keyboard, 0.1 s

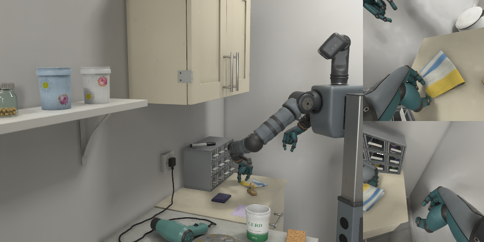R 569 448 1935, -16 98 -8, -46 0 89, 20, tips 15 23 124, 15 71 126, 6 43 75, -10 40 66, -21 39 60. L 317 597 1872, -15 96 23, -82 0 -57, 19, tips 15 -23 124, 15 -71 126, 7 -43 70, -10 -40 63, -22 -40 57. Camera 621, 0 15 99, 100 1 0

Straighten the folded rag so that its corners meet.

R> x1 L> r5 middle 0 0 1
